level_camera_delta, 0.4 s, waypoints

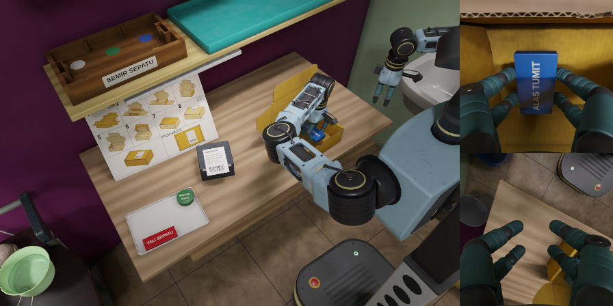R 489 850 911, 0 100 0, -47 0 -88, 30, tips 19 -23 131, 19 23 131, -19 23 131, -19 -23 131. L 258 974 875, 0 100 0, -81 0 -58, 44, tips 18 29 131, 19 -30 131, -19 -30 131, -19 30 131. Base. Camera 1786, -4 78 63, 100 5 0

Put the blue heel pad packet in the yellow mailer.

R500500500500500500501t500500500i500500500m500500500r500500500 L500532499501500500501t500501500i500499500m500499500r500501500
